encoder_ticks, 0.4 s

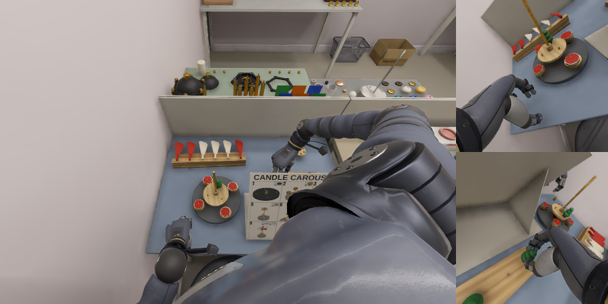R joints 20 69 -65 66 128 -62 -115, 293 -462 834, -17 1 -98, 7 100 0, 18, tips 15 30 124, 24 63 125, 6 64 125, -10 40 61, -21 39 55. L joints -9 15 -51 109 -17 -59 33, 308 -13 849, 0 0 -100, -91 42 0, 44, tips 15 -17 125, 24 -76 126, 6 -76 125, -10 -40 66, -22 -39 59. Torso joints 875. Base. Head -35 55. Camera 108 -42 1575, 46 -33 -82, -58 -81 0
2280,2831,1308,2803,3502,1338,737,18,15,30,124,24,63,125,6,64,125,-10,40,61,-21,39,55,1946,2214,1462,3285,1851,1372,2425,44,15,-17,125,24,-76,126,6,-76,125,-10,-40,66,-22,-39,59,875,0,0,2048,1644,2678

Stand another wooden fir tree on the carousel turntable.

2387,2785,1295,2879,3366,1269,837,3,16,43,121,23,57,124,6,57,123,-10,41,57,-21,40,52,1946,2214,1462,3285,1851,1372,2425,45,15,-17,125,24,-76,126,6,-77,125,-10,-40,66,-21,-39,60,875,0,0,2048,1646,2678
